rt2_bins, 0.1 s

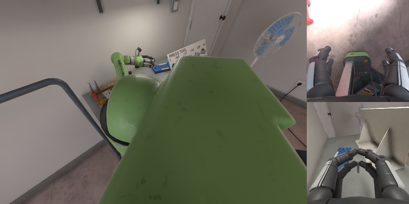R 136 -850 989, -82 -50 -26, -52 85 0, 0, tips 18 -6 146, 18 7 146, -18 10 147, -18 -10 147. L 47 571 811, 0 -1 -100, 100 -9 0, 126, tips 18 74 147, 18 -74 147, -18 -74 147, -18 74 147. Base. Head -83 49. Camera 41 -78 1417, 8 -65 -75, -99 -12 0

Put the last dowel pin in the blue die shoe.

0 128 128 128 128 128 128 255 128 128 128 128 128 128 128 128 128 128 128 128 128 128 128 128 128 128 0 128 128 128 128 128 128 128 128 128 128 128 128 116 108 129 128 128
